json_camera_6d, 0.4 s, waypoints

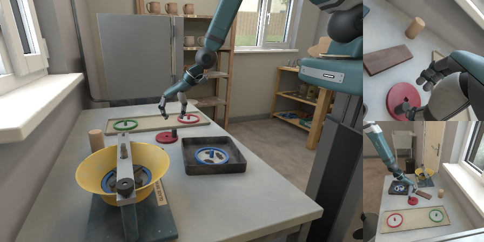R -29 -21 747, 0 93 35, -100 -3 8, 40, tips 15 19 124, 24 75 126, 6 74 125. Camera 1198, -1 -93 -36
{"arm": {"position": [-0.029, -0.021, 0.747], "rotation": [-0.090, 0.354, -0.931, -0.996, -0.031, 0.084], "gripper": 0.040, "thumb": [0.015, 0.019, 0.124], "index": [0.024, 0.075, 0.126], "middle": [0.006, 0.074, 0.125]}}

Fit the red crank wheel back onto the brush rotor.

{"arm": {"position": [-0.028, -0.015, 0.759], "rotation": [-0.094, 0.363, -0.927, -0.996, -0.030, 0.089], "gripper": 0.040, "thumb": [0.015, 0.019, 0.124], "index": [0.024, 0.075, 0.126], "middle": [0.006, 0.075, 0.125]}}
